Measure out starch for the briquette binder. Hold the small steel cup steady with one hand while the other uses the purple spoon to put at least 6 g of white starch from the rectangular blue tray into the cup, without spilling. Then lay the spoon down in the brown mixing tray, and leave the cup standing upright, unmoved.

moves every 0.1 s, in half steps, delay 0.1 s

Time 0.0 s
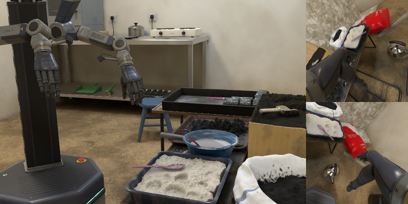C514 R411559551500600500541500409096t515488623i521606624m504606625r487607622l472604602e324520594 L474581604500600500459500591096t515512623i521394624m504394625r487393622l472396602e397511656

hold
R498500500m500498500
Ri498500500m500481499r500489501l500498501
Ri496500500m500456485r500458494l502476507 L498498500
Ri495500500m502444462r502436467l506446496
Rm502457456r503448447l507438468
Ri498500500m502481468r502476454l504461454
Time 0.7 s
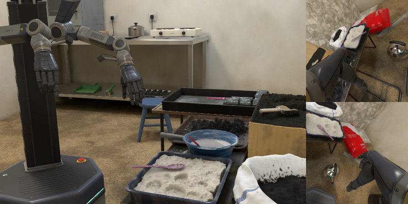C514 R411559551500600500541500409077t515488623i517605624m505554601r488551604l476565606e324520594 L474581604500600500459500591096t515512623i521394624m504394625r487393622l472396602e397511656

Rm501495486r501496475l502487462
Rm500499493r500500493l500501484
Rm500500495l501500495
Rr500500498
Rl501500498 Li501500500r500511501l500502501
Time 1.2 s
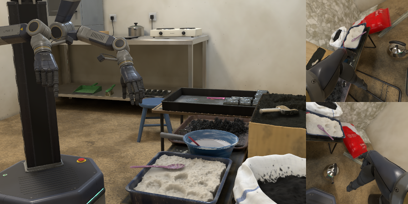C514 R411559551500600500541500409072t515488623i516605624m506544575r490540567l479539561e324520594 L474581604500600500459500591096t515512623i521394624m504394625r487393622l472396602e397511656

Li502500500m501500500r500542494l502524507
Rl500500499 Lm502500500r502564467l506554496
Li502500500r503553448l507562468
Lr502524454l504539454
Lr501504475l502513462
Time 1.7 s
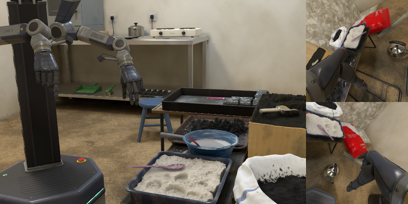C514 R411559551500600500541500409072t515488623i516605624m506544574r490540566l479539560e324520594 L474581604500600500459500591096t515512623i523395624m506394625r490460582l478458588e397511656

Ll500499484
Rt500501500i500499500 Lt500499500i500501500m500501500r500500496l501500495
R506494497504504498500t500509501i499491501 L504494504t500491501i500512501m500509500l501500497
R513488491511512493500t500511501i499489501 L513486507498498504500t500489501i500515501m500512500
R520484484517518490500t500515501i500484501 L521478508497498506500t500485501i500513500m500512500l500500499
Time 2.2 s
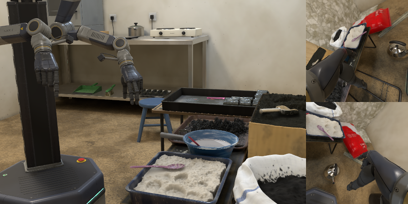C514 R412559551501600502539502408064t515493624i515600625m506544574r490540566l479539560e325520594 L474580605499600500459500591092t515507624i524402625m506399625r490460566l479461560e397511656

R526482481521520488500t500513500i500486500 L525472509497498506500t500487500i500511500m500512500
R528480479523522487500t500513500i500487500 L529468511497496508500t500488500i500505500m500512500
R528478479523524485500t500513500i500488500 L534464512497496508500t500493500i500506500m500505500
R526478481523524485500t500513500i500487500 L536462514497496508500t500496500m500505500
R526480481523524487500t500511500i500488500 L534462514497496510500t500496500m500501500
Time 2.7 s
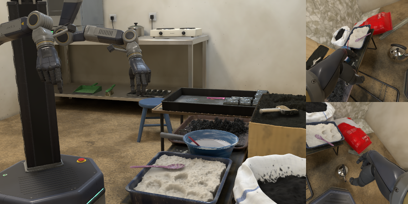C514 R421553545518596522518519403030t515515624i515577625m506544574r490540566l479539560e336520588 L483571608491600496456499590059t515490624i524417625m506415625r490460566l479461560e404515649

R528480479523524487500t500509500i500490500 L534464514497496510500t500490499i500504500m500505499r500500498l500499498
R528480479523524485500t500508500i500495500 L536464514495496511500t500497500i500502500m500502500r501500500l501500500
R526480481523524485500t500499500i500499500 L536462512495496511500t500503500i500499500r500500501
R526480481523524485500t500508498i501489497m500500499r500501499l500500499 L534460512497498508500i500498500
R526480481523524485500t500503500i500498500m501500500r500501500l501500500 L534462514497498508500t500504500
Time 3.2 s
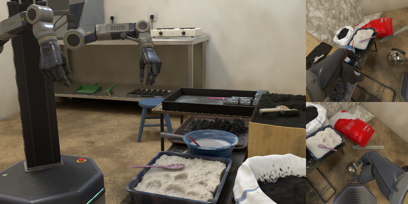C514 R429548540535587535501537407018t515523624i515568625m506544574r490540566l479539560e343519584 L492561610483598493453498588053t515487624i524418625m506418625r490460566l479461559e415519640

R526480481523524485500t501509498i501492498m500500499r500500499l500500499 L534462514497496510500
R526480481523524487500t502516496i502487496m500500497r500500497l501500498 L536462514497496510500
R526480481523522487500t500501500i500499500m499500500r500500501l500501500 L536464514497496510500
R526480481523522485500t499494502i499508502m500500502l500500501 L534464512497496508500
R526482483523524485500m500500502r500500502 L534462512497496508500
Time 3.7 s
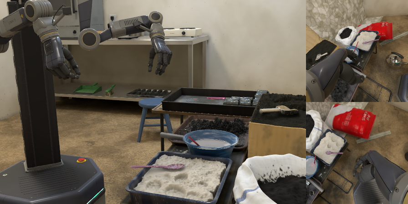C514 R437542535554573542488557418000t516535622i517557623m506543572r490540565l479539558e350516579 L502552614474596489450497587056t515489624i524417625m506418625r490460566l479461560e432520628

R526482483523524485500m500500501 L534460514497496510500
R526480483523524485500 L534462514497496510500
R526480483523524485500 L534462512497496508500
R526480483523524485500 L534462512497498508500
R526482483523524487500 L534462514497498508500
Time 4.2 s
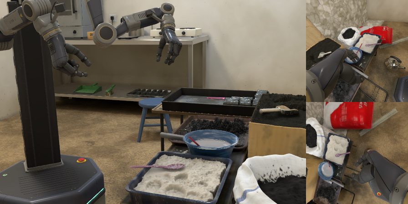C514 R446537530573554541480575437013t515527624i516566625m506543574r490540566l478539560e356514576 L511541617466593485447495585056t515489624i524417625m506418625r490460566l479461560e449515622

R527482485523524487500 L536462514495496509500e549482523
R526480483523524485500 L536462512495496509500e538490552
R527482485523524485500 L532462515497496510500e535490559
R527482485523524485500 L532462515497496510500e534484553
R527480485523524485500 L534462512495496509500e535478548
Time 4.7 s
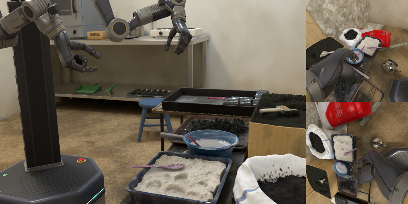C514 R455531525588535533479589459014t515527624i516566625m506543574r490540566l478539560e361511574 L521531620458588481446492584056t515489624i524417625m506418625r490460566l479461560e463511630

R529480485523524485500 L534462512495496509500e537476542
R529482485523524487500 L534462512497496508500e538472536
R527482485523524487500 L532464513497496508500e535470530
R527480485523524485500 L528468513497496506500e533470525
R525482487521520486500 L523472512497496506500e528474517
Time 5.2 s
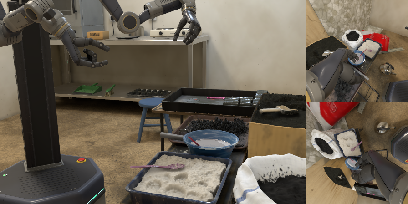C514 R463526520597518517485598484014t515527624i516566625m506544574r490540566l478539560e366508573 L531521623451584476443490582056t515489624i524417625m506418625r490460566l479461560e473504641

R521484490519518488500 L519474508496496504500e526476513
R513490493511512493500 L513482505498498502500
R504494498504506498500
L498498502500500500500
L496498500
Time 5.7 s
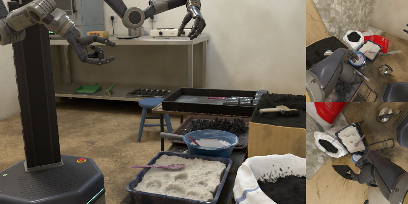C514 R468523517599509507491600497014t515527624i516566625m506544574r490540566l478539560e369506573 L535517624448582474442489581056t515489624i524417625m506418625r490460566l479461560e478499644

hold
hold
hold
R496496502 L496496500
hold
R496498500
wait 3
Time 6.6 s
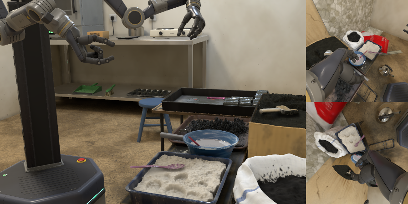C514 R467523517599509507491600497014t515527624i516566625m506544574r490540566l478539560e369507573 L534517624448582474442489581056t515489624i524417625m506418625r490460566l479461560e478499644

R498502502 L496502502
R498508502e502510500 L496510502e501510506
R496516502e502520500 L498516500e501520506
R496522500e502526498 L498522500e502526502
R498528500e502530498 L498528500e502530500
R498536500e502536498 L496534500e502536500
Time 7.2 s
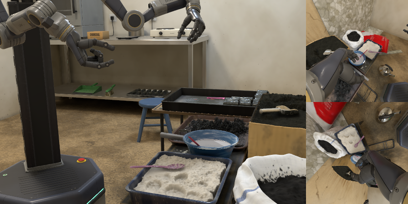C514 R467527517599509507491600497014t515527624i516566625m506543574r490540566l478539560e369512573 L534522624448582474442489581056t515489624i524417625m506418625r490460566l479461560e478504644

R498542500e502540500 L498540500e500540500
R498546500e502540500 L498546502e500542500
R498550502e500540500 L498550502e498542500
R498544502e500540500 L496544500e500540500
R496540500e500540500 L496540500e500540500
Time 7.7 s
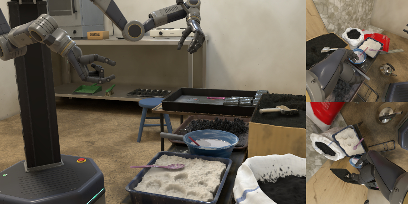C514 R467539517599509507491600497014t515527624i516566625m506543574r490540566l478539560e369521573 L534533624448582474442489581056t515489624i524417625m506418625r490460566l479461560e478514644

R496538500e502540498 L498538500e502540500
R498540500e502540498 L498538500e502540500
R498540502e502540498 L498538500e502540500
R498536502e502540500 L498536502e502540500
R498538500e502540500 L498538502e502540500
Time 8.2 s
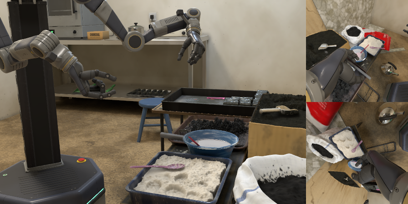C514 R467550517599509507491600497014t515527624i516566625m506544574r490540566l478539560e368533573 L534544624448582474442489581056t515489624i524417625m506418625r490460566l479461560e478525644

R498542500e502540498 L498542500e500540500
R498540500e502540498 L496540500e500540500
R498536500e502540500 L496536500e502540500
R498538500e502540500 L498538500e502540500
R498540502e502540500 L498540500e502540500
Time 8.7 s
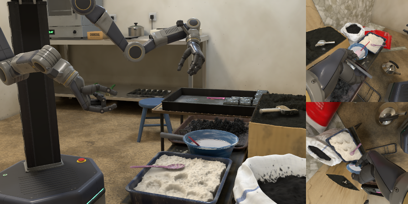C514 R467563517599509507491600497014t515527624i516566625m506544574r490540566l478539560e369546573 L534557624448582474442489581056t515489624i524417625m506418625r490460566l479461560e478539644

R498540502e500540500 L498538500e502540500
R498540500e500540498 L498540502e500540500
R498540500e502540498 L498540502e502540500
R498538500e502540500 L498538500e502540500
R498538500e502540500 L498538500e500540500
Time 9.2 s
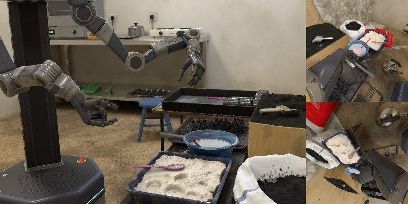C514 R467573517599509507491600497014t515527624i516566625m506544574r490540566l478539560e369556573 L534567624448582474442489581056t515489624i524417625m506418625r490460566l479461560e478548644

R498538500e502540500 L498538500e500540500
R498540502e500540500 L498540500e500540500
R498538502e500540500 L498538500e500538500
R498536500e502538498 L498536500e502538500
R498538500e502540498 L498536500e502538500
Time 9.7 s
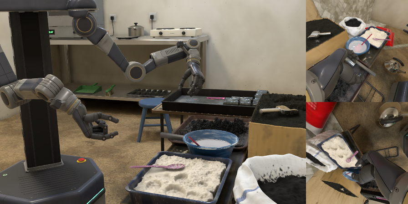C514 R467584517599509507491600497014t515527624i516566625m506544574r490540566l478539560e369567573 L534579624448582474442489581056t515489624i524417625m506418625r490460566l479461560e478559644

R498540500e502540500 L498538500e502540500
R498540500e502540500 L498538502e500540500
R498540502e500540500 L498540502e500540500
R498538502e500540498 L498538500e500540500
R498538500e502540498 L498538500e500540500
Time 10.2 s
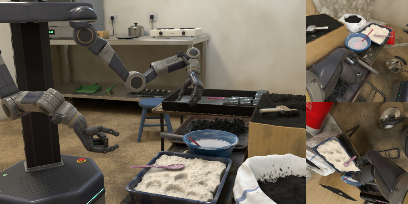C514 R467595517599509507491600497014t515527624i516566625m506544574r490540566l478539560e369578573 L534590624448582474442489581056t515489624i524417625m506418625r490460566l479461560e478570644

R498540500e502540500 L498540500e500540500
R498540500e502540500 L498540500e500540500
R498538500e502540498 L498538500e500540500
R498538500e502540498 L498538500e502540500
R498534500e502540498 L498534500e502538500
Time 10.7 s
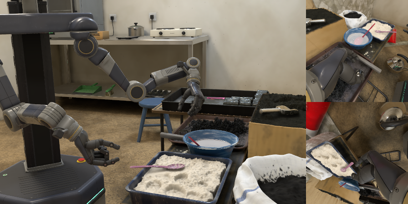C514 R467608517599509507491600497014t515527624i516566625m506544574r490540566l478539560e369591573 L534602624448582474442489581056t515489624i524417625m506418625r490460566l479461560e478584644

R498528500e504538498 L498528500e504536502
R500522500e504532498 L498520500e504530502
R500514500e502520500 L498514502e502520500
R498506500e502508500 L500508502e502508500
hold
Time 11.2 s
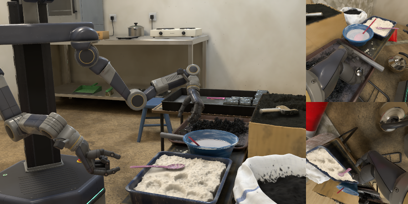C514 R467614517599509507491600497014t515527624i516566625m506544574r490540566l478539560e369598573 L534608624448582474442489581056t515489624i524417625m506418625r490460566l479461560e478591644

L498500500
hold
hold
R514508500 L494516497
R528516501500498498500 L489532495
R534516502 L489538495
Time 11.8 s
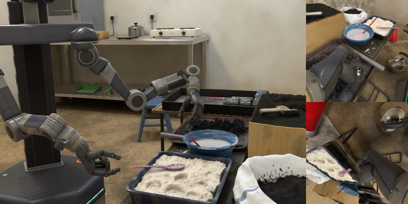C514 R468615517599509507491600497014t515527624i516566625m506544574r490540566l478539560e370598573 L534610624448582474442489581056t515489624i524417625m506418625r490460566l479461560e477591644

R534512502 L489536495
R532506503 L492534497
R528504503 L494534499
R529502505 L498530500
R527500505 L498524500
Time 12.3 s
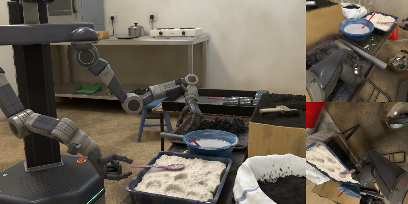C514 R478618517599508508492600497014t515527624i516566625m506544574r490540566l478539560e375594570 L532620623448582474442489581056t515489624i524417625m506418625r490460566l479461560e473595643

R514500502 L498514500
hold
R498498500
Lt500495500i500504500m500504500
Lt500494500i500505500m500505500
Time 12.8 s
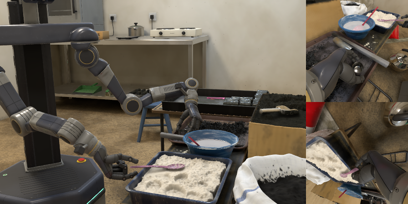C514 R482619518599508508492600496014t515527624i516566625m506544574r490540566l478539560e377591569 L532624623448582474442489581056t515489624i524417625m506418625r490460566l479461560e472596643

Li500505500m500505500
Lt500496500i500505500m501505500
Lt500496500i500505500m501505500
Li500505500m500505500
Lt500496500i500505500m500505500
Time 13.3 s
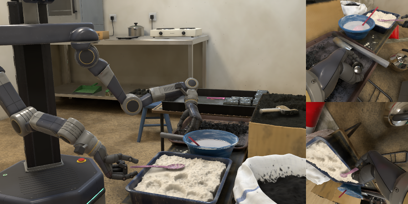C514 R482619518599508508492600496014t515527624i516566625m506544574r490540566l478539560e377591569 L532624623448582474442489581042t515482624i524425625m507425625r490460566l479461560e472596643

Lt500496500i500505500m500505500
Lt500501500i500505500m500500499
Li500505500
Li500502500m500499500
Lt500493499m500503500r500500499l500500499
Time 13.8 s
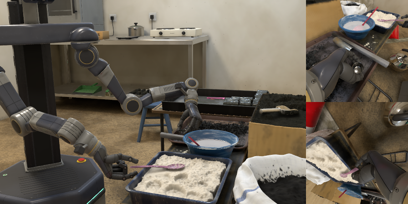C514 R482619518599508508492600496014t515527624i516566625m506544574r490540566l478539560e377591569 L532624623448582474442489581037t515482624i524432625m506428625r490460566l479461560e472596643

Lt501490499m500505500r500500497l500500498
Lt501493499m500503499l500500497
Lm500503499r500500497
Li499503499m500504499r500500497l500500497
Lt500494499
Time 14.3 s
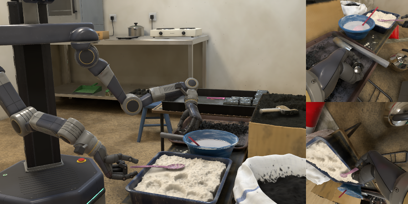C514 R482619518599508508492600496014t515527624i516566625m506544574r490540566l478539560e377591569 L532624623448582474442489581035t516480624i524431626m507429625r490460563l479461557e472596643

Lr500499498l501499498
Lt500493499r500499498l501499498
hold
Lr500499498
Ll500499499
hold
Lt499492499r499499499l500499499
Lr499499499
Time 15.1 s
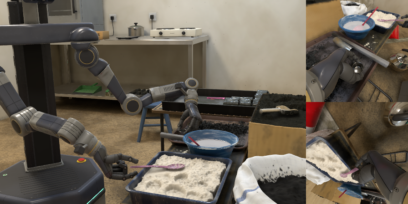C514 R482619518599508508492600496014t515527624i516566625m506544574r490540566l478539560e377591569 L532624623448582474442489581035t516480624i523431625m507429625r490459559l479459553e472596643

hold
Lt500492499i500503499m500504499r500499499l500500499
hold
Lr500499499
Rt500502500
Rt500506500i499497500 Lm499505499r500500499
Lt501491499
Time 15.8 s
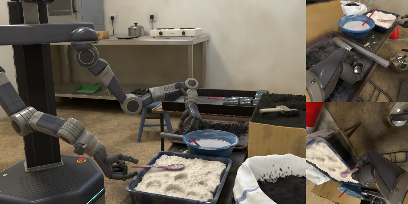C514 R482619518599508508492600496013t515527625i516566625m506544574r490540566l478539560e377591569 L532624623448582474442489581034t515480624i524432625m507429625r490457557l478459552e472596643

Rt500505500i500496500 Ll500499499
Rt500505500i500496500
Rt500505500i501496500
Rt500505500i500496500
Rt500505500i501496500
